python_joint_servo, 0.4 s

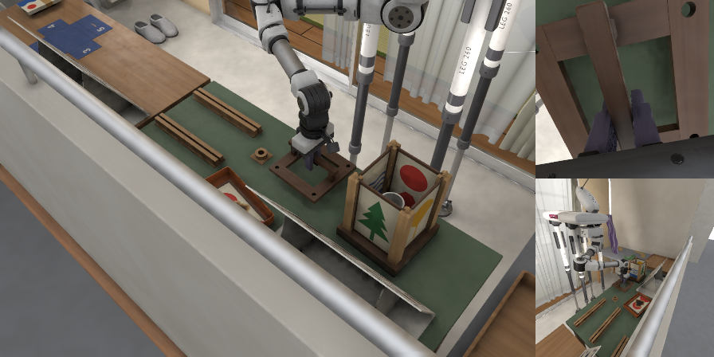R joints 71 87 -103 132 -101 83 -21, 584 -25 67, 0 0 -100, 99 -10 0, 15. Torso joints 673. Base. Camera 1307 488 1060, -47 -44 -76, -64 76 -5
arm.servo_j([1.232, 1.510, -1.799, 2.310, -1.767, 1.444, -0.373])
arm.gripper.move(0.015)
torso.move(0.673)
base.move(0.000, 0.000, 0.000)

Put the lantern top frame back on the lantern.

arm.servo_j([1.247, 1.622, -1.544, 2.340, -1.511, 1.555, -0.377])
arm.gripper.move(0.000)
torso.move(0.674)
